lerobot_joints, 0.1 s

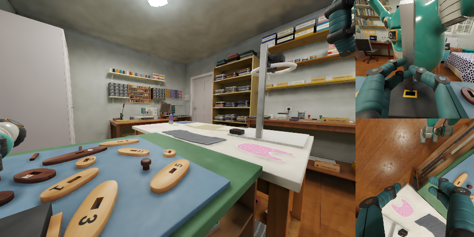R joints 8 134 37 115 136 -87 -45, 350 -266 1122, 0 0 -100, 0 100 0, 57, tips 0 -38 146, 12 37 147, -12 37 147. L joints 97 81 -112 99 -5 100 138, 277 238 976, -75 -66 0, -66 75 -1, 0, tips 0 -4 139, 12 -26 148, -12 -9 141. Torso joints 434. Base. Head 0 5. Camera 195 0 1036, 100 0 -9, 0 -100 0
{"right_j1.pos": 7.7, "right_j2.pos": 134.0, "right_j3.pos": 36.5, "right_j4.pos": 114.8, "right_j5.pos": 135.8, "right_j6.pos": -87.0, "right_j7.pos": -45.1, "right_grip.pos": 46, "right_thumb_x.pos": 0.0, "right_thumb_y.pos": -37.8, "right_thumb_z.pos": 145.8, "right_index_x.pos": 11.5, "right_index_y.pos": 36.7, "right_index_z.pos": 146.5, "right_middle_x.pos": -11.5, "right_middle_y.pos": 36.7, "right_middle_z.pos": 146.5, "left_j1.pos": 97.1, "left_j2.pos": 81.2, "left_j3.pos": -111.9, "left_j4.pos": 98.9, "left_j5.pos": -4.8, "left_j6.pos": 100.0, "left_j7.pos": 137.5, "left_grip.pos": 0, "left_thumb_x.pos": 0.0, "left_thumb_y.pos": -3.6, "left_thumb_z.pos": 138.6, "left_index_x.pos": 11.5, "left_index_y.pos": -26.3, "left_index_z.pos": 147.9, "left_middle_x.pos": -11.5, "left_middle_y.pos": -9.0, "left_middle_z.pos": 141.2, "t1.pos": 434.1, "forward.pos": 0.0, "left.pos": 0.0, "turn_left.pos": 0.0, "pan.pos": -0.1, "tilt.pos": 5.0}

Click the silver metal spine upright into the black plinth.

{"right_j1.pos": 7.7, "right_j2.pos": 134.0, "right_j3.pos": 36.6, "right_j4.pos": 114.7, "right_j5.pos": 135.9, "right_j6.pos": -87.1, "right_j7.pos": -45.1, "right_grip.pos": 46, "right_thumb_x.pos": 0.0, "right_thumb_y.pos": -37.6, "right_thumb_z.pos": 146.1, "right_index_x.pos": 11.5, "right_index_y.pos": 37.0, "right_index_z.pos": 147.0, "right_middle_x.pos": -11.5, "right_middle_y.pos": 37.0, "right_middle_z.pos": 147.0, "left_j1.pos": 96.2, "left_j2.pos": 80.6, "left_j3.pos": -112.1, "left_j4.pos": 98.1, "left_j5.pos": -5.4, "left_j6.pos": 99.7, "left_j7.pos": 136.7, "left_grip.pos": 0, "left_thumb_x.pos": 0.0, "left_thumb_y.pos": -19.7, "left_thumb_z.pos": 127.3, "left_index_x.pos": 11.5, "left_index_y.pos": 0.7, "left_index_z.pos": 137.1, "left_middle_x.pos": -11.5, "left_middle_y.pos": -1.1, "left_middle_z.pos": 137.5, "t1.pos": 433.9, "forward.pos": 0.2, "left.pos": 0.1, "turn_left.pos": 0.0, "pan.pos": -0.1, "tilt.pos": 5.0}
